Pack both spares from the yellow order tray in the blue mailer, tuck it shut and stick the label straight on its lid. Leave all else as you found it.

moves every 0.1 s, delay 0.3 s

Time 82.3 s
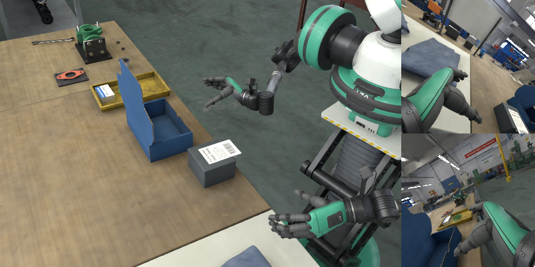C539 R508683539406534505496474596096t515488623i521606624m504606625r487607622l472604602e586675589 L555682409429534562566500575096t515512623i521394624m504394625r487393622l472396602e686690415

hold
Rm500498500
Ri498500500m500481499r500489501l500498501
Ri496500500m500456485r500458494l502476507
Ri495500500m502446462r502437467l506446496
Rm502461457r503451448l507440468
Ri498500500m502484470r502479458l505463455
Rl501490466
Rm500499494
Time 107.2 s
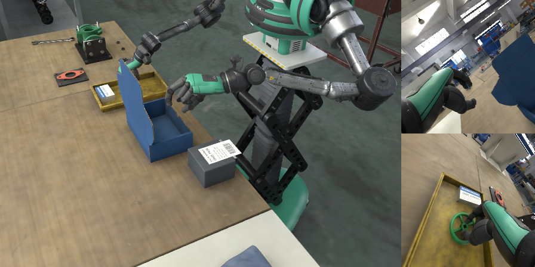C539 R429714595500600500401500489008t515529624i517560625m507544566r490541558l479540553e510662662 L486647470439579492578562510034t515477624i524429625m507429625r490460566l479460560e618639474

R517469467500495500500t502510498i502490497r500502499
R521475457500493500500t502512497i502488496
R523481453500492500500t502513497i502487496e491504475
R523483452500492500500t501515496i502485495e491503472
R523483453500493500500t501517495i503484494e492503469
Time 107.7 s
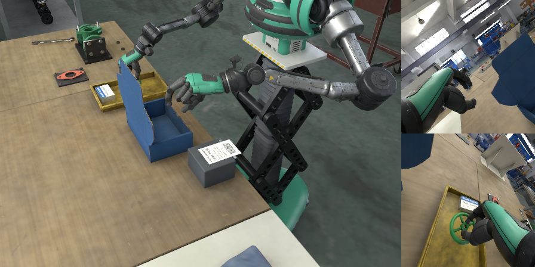C539 R433701587500600500401500485009t515529624i516560625m507545563r490542556l478542551e508661660 L486647470439579492578562510034t515477624i524429625m507429625r490460566l479460560e618639474

R524483453500493499500
R524486452500492499500
R524490451499492500500
R524496451499492500500
R524502452500492500500
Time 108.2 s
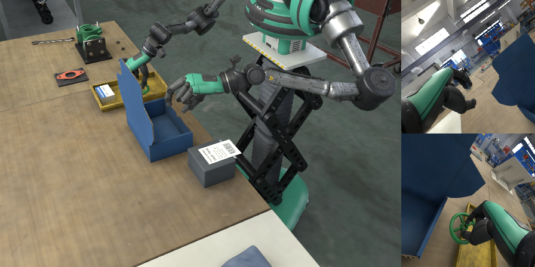C539 R443692564500600500404500473008t515529624i516560625m507545563r490543556l478542551e503663645 L486647470439579492578562510034t515477624i524429625m507429625r490460566l479460560e618639474

R522512457500493500500
R517525466499494500500
R511531479499496500500
R505527492e504503498
R502518499
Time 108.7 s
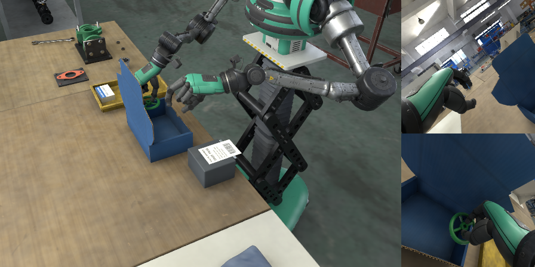C539 R456691536500600500409500458008t515529624i517560625m507545563r490543556l478542551e503664626 L486647470439579492578562510034t515477624i524429625m507429625r490460566l479460560e618639474

R499508502
hold
hold
hold
R500503501
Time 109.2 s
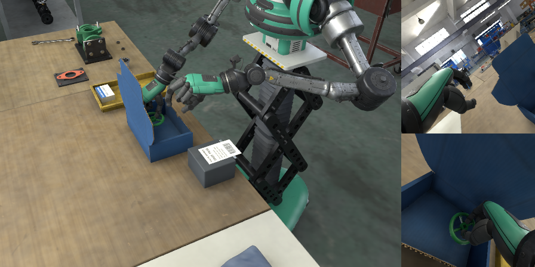C539 R459703531500600500411500455008t515529624i517560625m507545563r490543556l478542551e505665624 L486647470439579492578562510034t515477624i524429625m507429625r490460566l479460560e618639474

R498508502
R497514504
R496517504
R497518503t503517495i502485495
R499516502
R500510501
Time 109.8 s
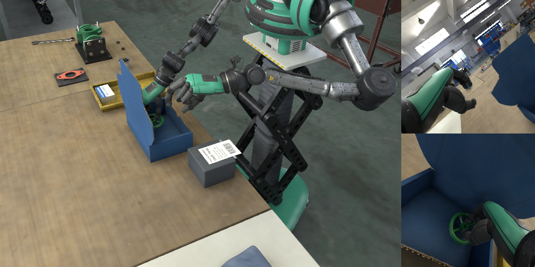C539 R458706531500600500411500455008t515529624i517560625m507545563r490543556l478542551e506666624 L486647470439579492578562510034t515477624i524429625m507429625r490460566l479460560e618639474

R500504500
R500501500
hold
hold
hold
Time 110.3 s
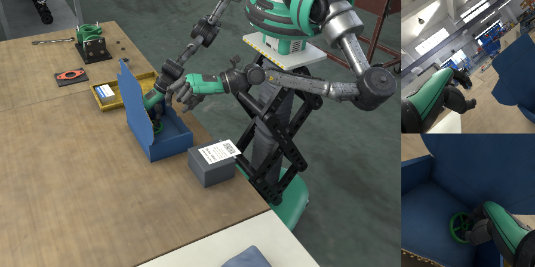C539 R457713532500600499411500455008t516530624i517561626m507545563r490543556l478542551e507666625 L486647470439579492578562510034t515477624i524429625m507429625r490460566l479460560e618639474

Rt501508498i501492498
R500498500t501500500i500499500
R500496500t500499500i500501500
R500493500t500499500i500501500
R500485500t500498500i500502500
R500474501t500496500i500506500m500500502r500499502l500499501
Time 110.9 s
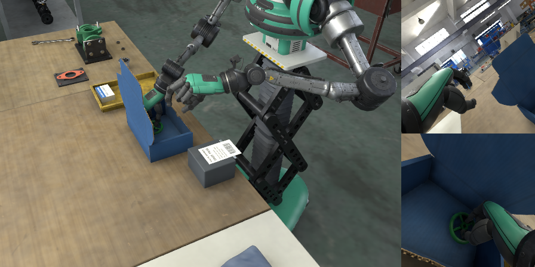C539 R457713532500600499411500455010t516529624i516562626m507545563r490543556l478542551e507666625 L486647470439579492578562510034t515477624i524429625m507429625r490460566l479460560e618639474

R499460505t499490500i499511499m500499505r500497503l501498503
R495453512499500499500t499486500i499515499m500500506r500498506l501497504
R487462528497500498500t499483500i499517500m500500506r500500504l500499505e488494525
R480478543495500497500t499482500i499517500m499499505r500500503l500500504
R476492553494499496500t500483500i500516500m499499504r500500502l500500502
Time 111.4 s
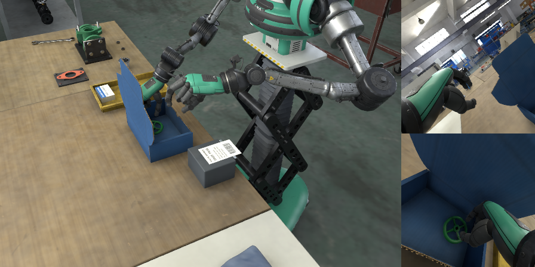C539 R457702533500600499411500455017t516524624i516568626m507545565r490542558l478541552e505665626 L486647470439579493578562510034t515477624i524429625m507429625r490460566l479460560e618639474

R473499555493499496500t500490500i500510500m500499503r500500502l500500502
R468502552492500495500t500496500r500500502
R463503548492500495500r500500502l501500502
R458503544491499495500
R455503541490499494500r500499502
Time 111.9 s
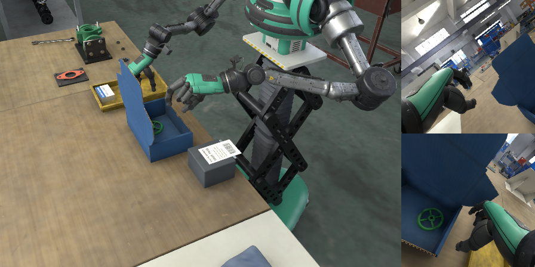C539 R446692557505599488411499454056t515498625i515595626m506543574r490541564l478539558e503663646 L486647470439579493578562510034t515477624i524429625m507429625r490460566l479460560e618639474

R453503540490500494500
R452503539490500495500
R454507536490499495500
R460511532490499495500
R474516520494500497500
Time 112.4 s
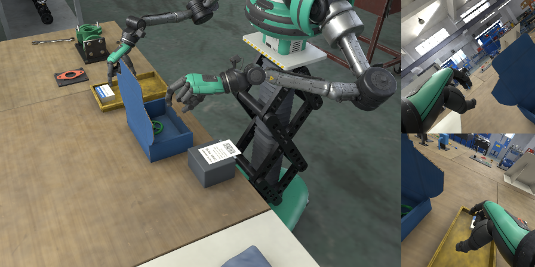C539 R424694579516595472412501453056t515498625i515595626m506543574r491540566l479539560e502657660 L486647470439579492578562510034t515477624i524429625m507429625r490460566l479460560e618639474

R489519509
R498513502500500500500
hold
hold
hold
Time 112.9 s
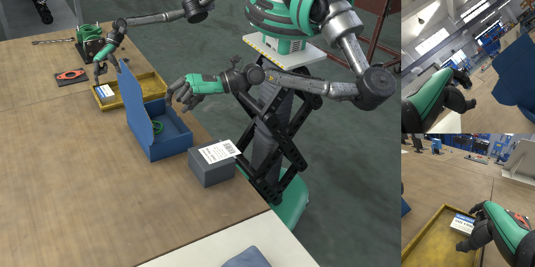C539 R410700590521590461412500452056t515498625i515595626m506543574r491540566l479539560e497654657 L486647470439579492578562510034t515477624i524429625m507429625r490460566l479460560e618639474

R500507499
R500513497
R500515496
R499513498
R500510499
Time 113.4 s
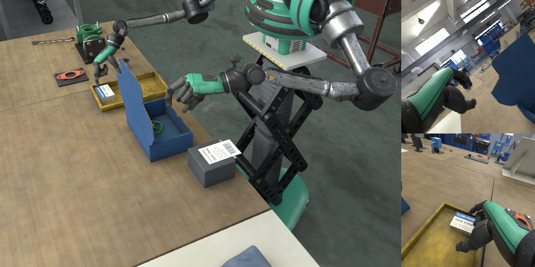C539 R410703590522590462412500452056t515498625i515595626m506543574r491540566l479539560e497655656 L486647470439579492578562510034t515477624i524429625m507429625r490460566l479460560e618639474

R501507500
R503504502
R506502504
R507501505
R508500505
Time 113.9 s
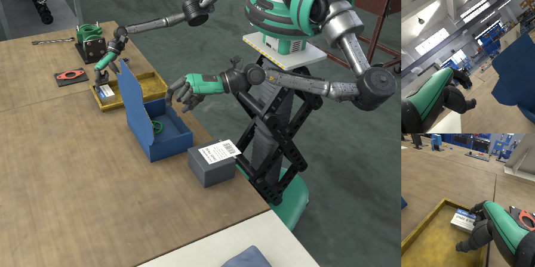C539 R410708589522590462412500452056t515498625i515595626m506543574r491540566l479539560e497656653 L486647470439579492578562510034t515477624i524429625m507429625r490460566l479460560e618639474

R508500504
R507499503i499498500
R501493501
R494487497
R488488493
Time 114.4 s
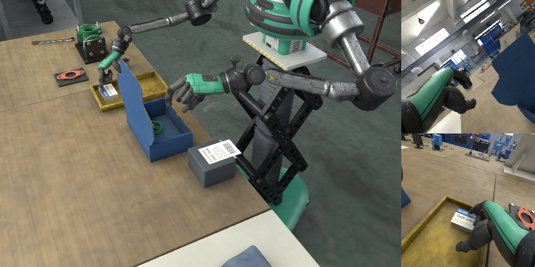C539 R414709591521590461412500452057t515498625i515596625m506543574r491540566l479539560e500657657 L486647470439579492578562510034t515477624i524429625m507429625r490460566l479460560e618639474

R487495492
R491498495i500501500
R497499498
hold
hold
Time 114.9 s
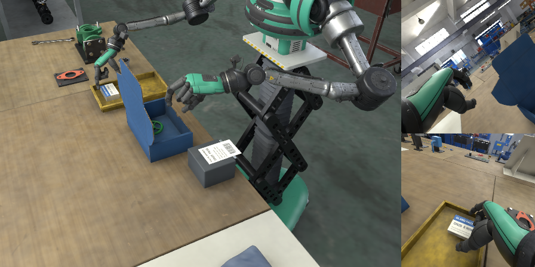C539 R410705589522590462412500452056t515498625i514595625m506543574r491540566l479539560e497655655 L486647470439579492578562510034t515477624i524429625m507429625r490460566l479460560e618639474

R500501500t500504500i500495500
R500503500500501500500
R500505500i500495500
R500506500t500503500i500495500
R499507500500501500500t500503500i500495500
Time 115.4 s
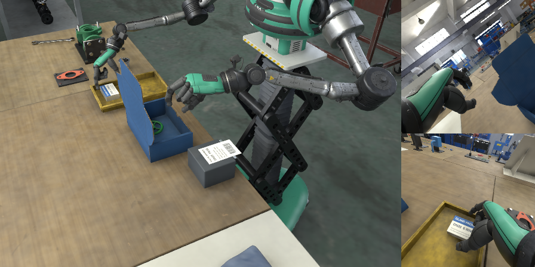C539 R410705589521590462412500452055t515499625i514594625m506543574r491540566l479539560e497655654 L486647470439579492578562510034t515477624i524429625m507429625r490460566l479460560e618639474

R499508500t500503500i500495500
R500509500t500503500i500495500
R500509499500501500500t500503500i500495500
R500508499t500503500i500495500
R500506500t500503500i500495500
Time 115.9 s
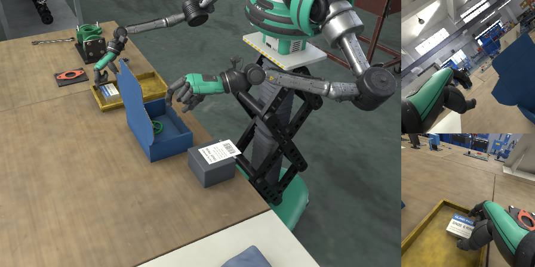C539 R409709589521590461412500453044t515505625i515585625m506543574r491540566l479539560e497656653 L486647470439579492578562510034t515477624i524429625m507429625r490460566l479460560e618639474

R500503501t500503500i500495500
R500502501t500503500i500495500
Rt500503500i500495500
Rt500501500i501497500
Rt500507500i501492499m500500499r500501498l500500498
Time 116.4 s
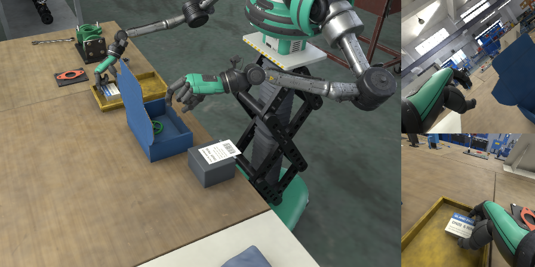C539 R409712589521590461411500454036t515509625i515578625m506543574r491540566l479539560e497657651 L486647470439579492578562510034t515477624i524429625m507429625r490460566l479460560e618639474

Rt501514499i502486498m500500497r500500497
Rt501516498i502485497l501500497
Rt501517498i502483497m500500497r500500497
R500498500t501517498m500500497r500500497l501500497
R500489500m500500497
R502477498m500500497r499500497l500500498
R510467492m500500497l500500498
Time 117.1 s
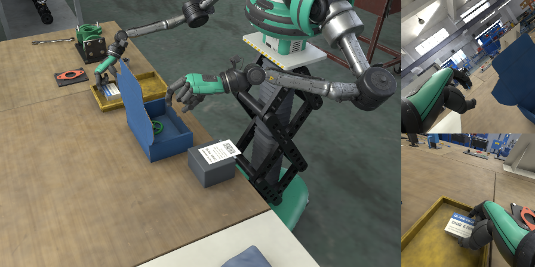C539 R409712589521590461411500454033t515511624i516575625m506543570r491540562l480539556e497657651 L486647470439579492578562510034t515477624i524429625m507429625r490460566l479460560e618639474

R521465485m500500497r500500497l500500498
R532472478
R540482473m500501497r500501498l500501498
R543488470
R543488469e512506506
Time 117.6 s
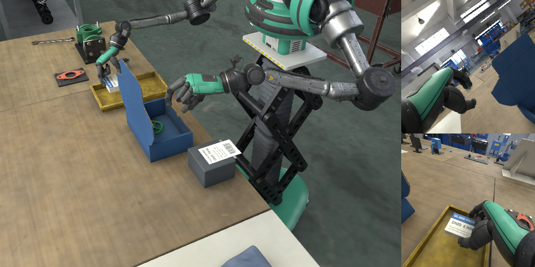C539 R415699585520590461411500454033t515511624i516575625m507544565r490540558l479539553e499656657 L486647470439579492578562510034t515477624i524429625m507429625r490460566l479460560e618639474

R542488468m500501499r500502499l500501499
R542489468
R540491466
R538492463r499501499l500501500
R536493460
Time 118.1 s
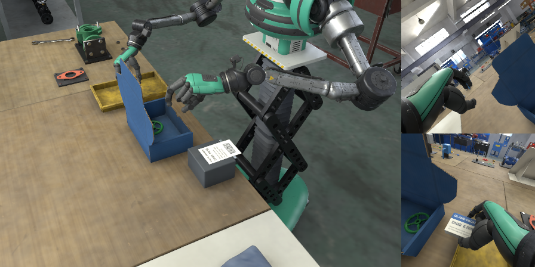C539 R437692568520590461411500454034t515511624i516575625m506545563r490541556l478541551e506659661 L486647470439579492578562510034t515477624i524429625m507429625r490460566l479460560e618638474

R533495458
R529497456
R526499454
R524500452
R522502451
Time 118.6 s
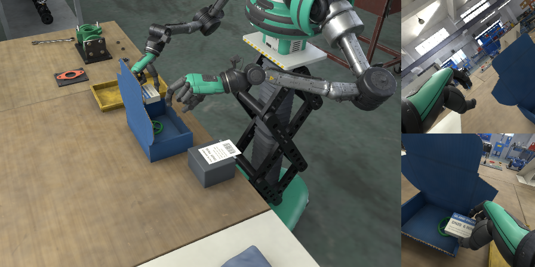C539 R455689548520590461411500454034t515511624i516575625m506545562r490543556l478542551e509665651 L486647470439579492578562510034t515477624i524429625m507429625r490460566l479460560e618639474

R521502451
R520504452499501500500e493494466
R517514459e486489478
R511525470e492493483
R506528484e502500490
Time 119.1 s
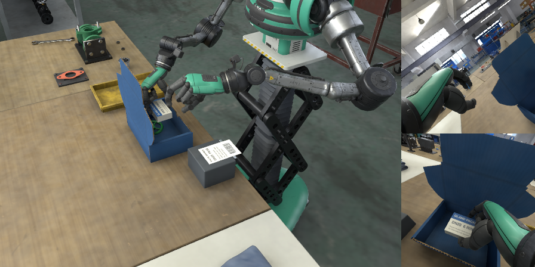C539 R467689522521590461411501454034t515511624i516575626m506545562r490543556l478542551e510669630 L486647470439579492578562510034t515477624i524429625m507429625r490460566l479460560e618639474

R502523496e505503497
R501513501e503502501
hold
hold
hold
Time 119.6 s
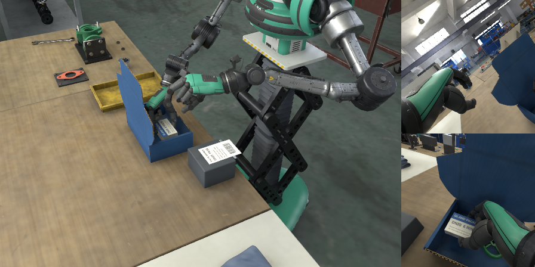C539 R471700510520590461411500455034t515511624i515575626m506545562r490543556l478542551e508666622 L486648470439579492578562510034t515477624i524429625m507429625r490460566l479460560e618639474

hold
Rt502517498
R499502501
R498506501
R497510501
R496515501500501500500
R496517502
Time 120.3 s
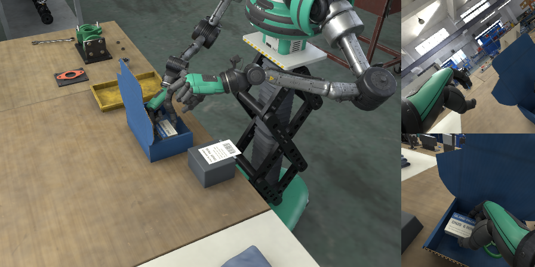C539 R471701511520590460411500455034t516511624i515575626m506545562r490543556l478542551e508667623 L486647470439579492578562510034t515477624i524429625m507429625r490460566l479460560e618639474

R497517502
R499512501
R500507500
R500503500
hold
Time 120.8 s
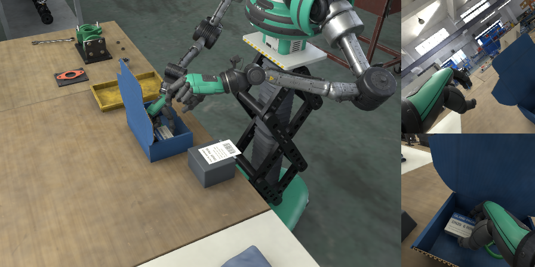C539 R469708511520590460410500456034t516511624i515575626m506545562r490543556l478542551e509667623 L486647470439579492578562510034t515477624i524429625m507429625r490460566l479460560e618639474

hold
R501503499
R502505498
hold
hold
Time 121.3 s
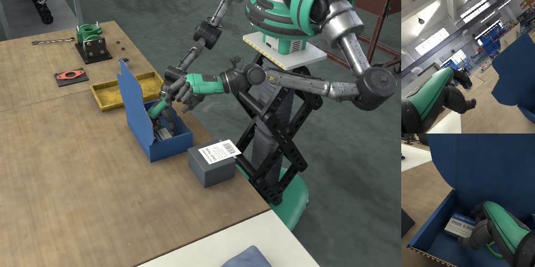C539 R469711511520590460410500456034t516511624i515575626m506545562r490543556l478542551e510667622 L486647470439579492578562510034t515477624i524429625m507429625r490460566l479460560e618639474

R500500500
hold
Rt501512499i501487498
Rt500504500i500496500
Rt500499500i500501500
Rt500499500i500501500
Rt500499500i500502500
Rt500498500i500502500
Rt500495500i500507500m500499502r500499501l500499501
R500499500t500495500i500508500m500499505r500497503
Rt499498500m500499506r500498506l501498505
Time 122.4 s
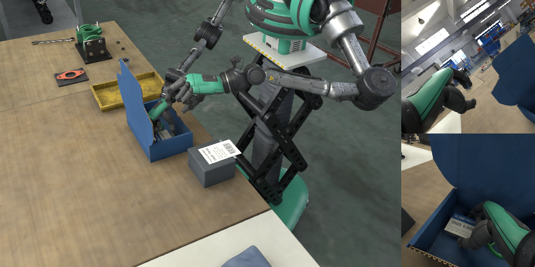C539 R469712511520590460410500456038t516509624i515577626m506545562r490543556l478542551e510668622 L486647470439579492578562510034t515477624i524429625m507429625r490460566l479460560e618639474

Rt499502500m500500506r500499504l501499503
Rm500500506r500500503l501499506
R500498500t500502500m500499505r500501504
R500494500l500499504
R500485500r500500502
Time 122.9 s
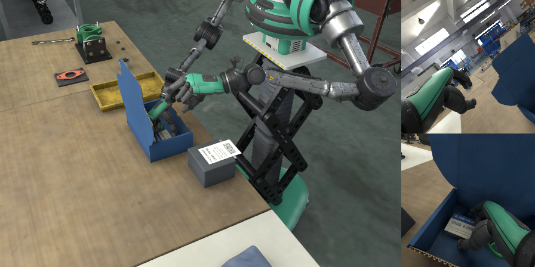C539 R469712511520590460410500456045t515505624i515586626m506544569r490540561l478540555e510668622 L486647470439579492578562510034t515477624i524429625m507429625r490460566l479460560e618639474

R500474501r500500502
R498460503499500500500e486493506
R497451506499500499500r500500501e481490509
R492450516497500498500e482491516
R487453528495500497500 L499499502
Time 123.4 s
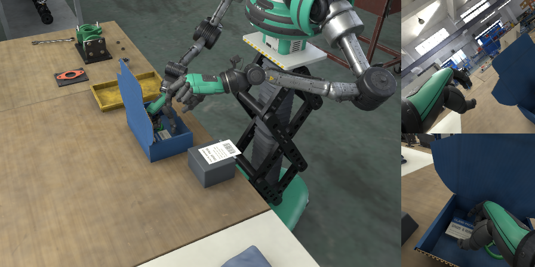C539 R469704511520589460410500456043t515507624i515586626m506543574r490540565l478539560e509667622 L486647470439579493578562510034t515477624i524429625m507429625r490460566l479460560e618639474

R482458537494499496500 L493497508500498499500
R481462541493499496500 L486494516500496498500
R479464542493499496500 L476491526501494497500
R479465542493500496500 L469488534501493496500
R478464542493500495500 L465486538501492496500
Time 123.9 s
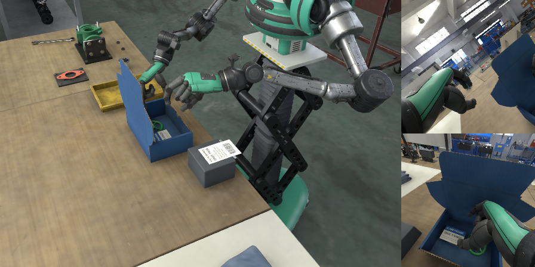C539 R464680523523585453410500456043t515507624i515586626m506543574r490540566l478539560e502663633 L485647472440579491578561511034t515477624i524429625m507429625r490460566l479460560e617640474

R477466542492499495500 L464485539501491496500
R470471541492499495500 L464485540501491496500
R463478538492500496500 L464485540501491496500
R454490531492500496500 L465486539501491496500
R449502523493500496500 L465486538501492496500
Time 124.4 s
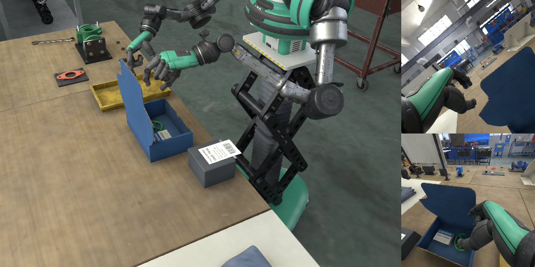C539 R454663543528577443410500456043t515507624i515586626m506543574r490540566l478539560e499658652 L470641488446583486580555522034t515477624i524429625m507429625r490460566l479460560e590655482

R450512513494500496500 L466490536501492496500
R458519504494500497500 L470496533500493497500e458487524
R477520495 L482506521500495498500
R496516489 L494513508
R505508490 L500510501
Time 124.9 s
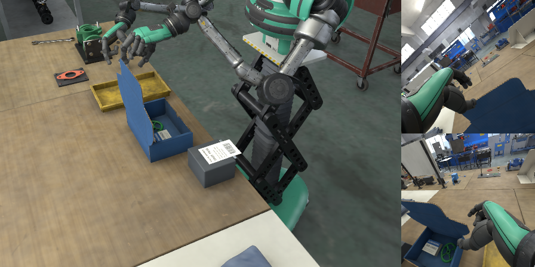C539 R429661558534566433411501455043t515507624i515586626m506543574r490540566l478539560e496653656 L451634511457588480580548537034t515477624i524429625m507429625r490460566l479460560e558653497

L502504499
hold
hold
hold
R500500500
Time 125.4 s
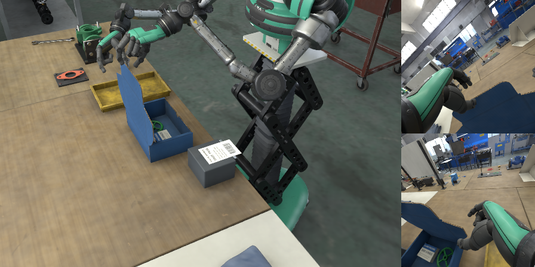C539 R427666554534564432411500455043t515507624i515586626m506543574r490540566l478539560e495655651 L448638514458588479579547540034t515477624i524429625m507429625r490460566l479460560e553653501

Rt500505500i500496500 L501501500t500495500i500505500m500505500
Rt500510500i500490500 L501504499
Rt500511500i500490500 L500508499t500495500i500505500m500505500
R500500500t500510500i500489500 L500512499t500496500i500505500m500505500
Rt500509500i500494500 L501514500t500496500i500505500m500505500
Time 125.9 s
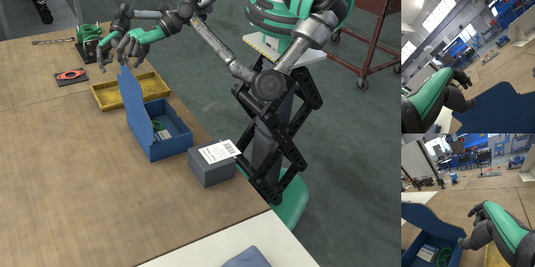C539 R426666554534564432411500455039t515509625i515584626m506543574r490540566l478539560e495655651 L448639514458588479579547540029t515475624i524431626m507431625r490460566l479460560e553653501

Rt500499500 L501514500t500496500i500506500m500505500
Rt500503499i500492498r500500499l501500499 L501510500t500496500i500506500m500505500
Rt500501500i500497500r500499500l501500500 L500505500t500496500i500506500m500505500
Rt500503499i500496499r500499500 L500502500t500496500i500506500m500505500
Rt501511498i501490498m500501498r500500498l500501499 Lt500495500i500506500m500505500
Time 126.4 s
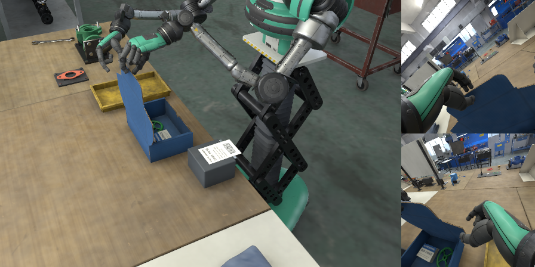C539 R426666554534564432411500455022t515520625i515571626m507543574r490540566l478539560e495655651 L448645514458588479579547540014t515468624i524439626m506439625r490460566l479460560e556655501

Rt500501500i500499500m500501501r500501500l500501500 Lt500495500i500506500m500505500
Rt500506499i500495499m500500499r500501499l500500499 Lt500495500i500502500m500505500
Rt499497501i499507501m500500502r500500501l500500501 Lt500493497i498506497m499503498r500500499l500500499
L504501502499500503500t501484494i497510496m499505496r500500497l500500497
L512503506496500507500t503476490i497511495m499507495
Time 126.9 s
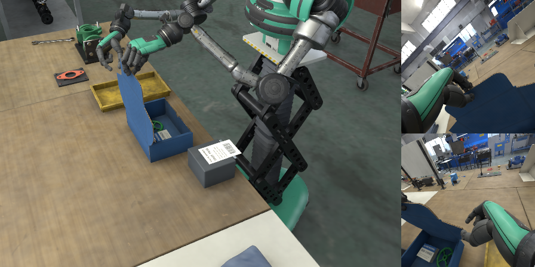C539 R426666554534564432411500455011t516527623i516563624m507544573r490540565l479540559e495655651 L448646514458588479579547540002t515463625i525446627m507446626r490460566l479460560e556656501

L517505508493500512500i498509495m500505497r500500497l501500497
L518507509492500514500r500500497
Rt500499500 L517508509492501515500t503478491m500506497r500500497l501499498
L514509508491501516500t502481492i497510495m499508496r500500497l500500498e530511496
L512511507491501516500
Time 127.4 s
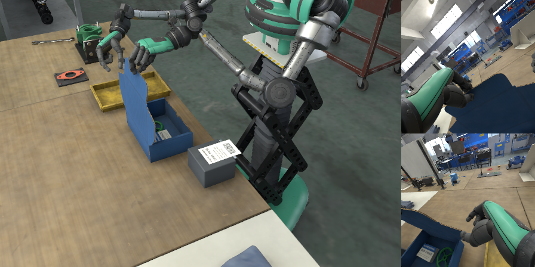C539 R426666555534564432411500455016t515525624i515569625m507544575r490540566l478539560e495655651 L453647516448581474572559537000t515462624i524449626m506448624r490460563l479460556e562659501

L511513507492500515500t502483493i497513495m499510495r500500497l500500498
L511516506492500515500
L509519506491501515500
L507523505491501515500t501485494i495514494r499499499l500499499
L505526504492500515500
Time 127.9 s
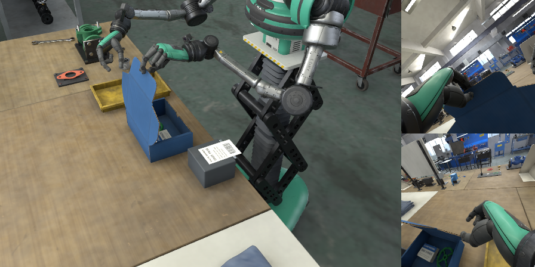C539 R427666555534564432411500455016t515525624i515569625m507544575r490540566l478539560e495655651 L459649519429561464554579528000t515459623i524446626m507446625r491460559l479460553e576665500

L503527503492500514500
L501525501491501514500t502486495i497515494r500499499l500499499
L501523500491501515500
L500522500492501515500
L499519500493500514500t503483493i497512495m498508496r500498499
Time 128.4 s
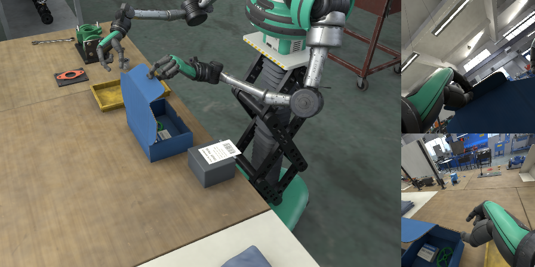C539 R427666555534564432411500455016t515525624i515569625m507544575r490540566l478539560e496655651 L464657521415530457527595514000t515459623i523446626m507446625r490459557l478459552e585669501

L498516500493500512500
L498512500495501508500
hold
hold
hold
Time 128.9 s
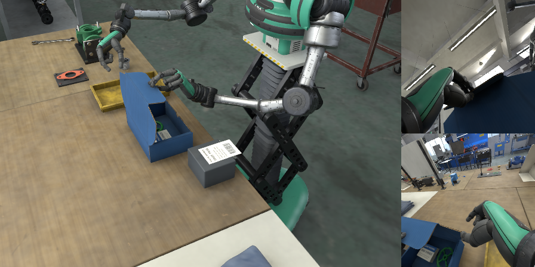C539 R426666555534564432411500455016t515525624i515569625m507544575r490540566l478539560e495655651 L464665521411501455501600501000t515461624i524447626m506447624r490457556l478458551e580669503

L499509500t501491497i499506498m500504499
L499515500t500499500i500501500m500501500
L499519499501500497500t500501500i500499500m500499500
L497520499t500501499i499499499m500499499
L494519497502500496500t500501499i499500499m500500498
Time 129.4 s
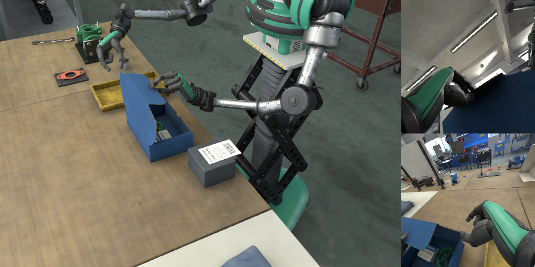C539 R427666555534564432411500455016t515525624i515569625m507544575r490540566l478539560e495655651 L463667521410499455499600500000t515462624i524447626m506447625r490457556l478458551e579668504

L492516496502500496500t500501499i499500499m500502498
L491514495502500496500t500506500i500492499m500497498r500502504l501502502
L492510496501500497500t500513500i500485499m500487499l500501503
L495506497t500510500i500485498m500487499r500502507l500502506
L499501499i499490498m500491499l500501504
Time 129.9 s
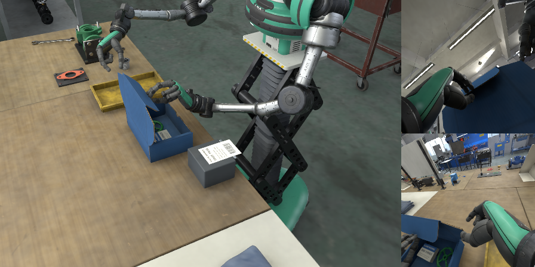C539 R426666555534564432411500455016t515525624i515569625m507544575r490540566l478539560e495655651 L461675520411505455504600502009t515465624i524441626m506441625r490457556l478458551e577669506

L505494503501500497500m500496500r500500504
L510486506503499494500i500502500r500500502l500500502
L514477508505499492500i501505502m500502501r500500502
L517470509506500490500i501506502m500503501
L520470511506501489500i500506501m500504501r500500501l501500501e525499490
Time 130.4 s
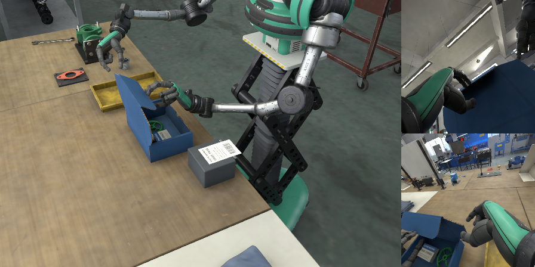C539 R426666554534564432411500455016t515525624i515569625m507544575r490540566l478539560e495655651 L460676520411508456507600503037t515476624i523424624m506424624r490459563l478460557e577669506

L521475510506501489500m500504500
L519485497508502490500i500501500
L516493482511504492500
L518496469516507491500
L522496460520509489500
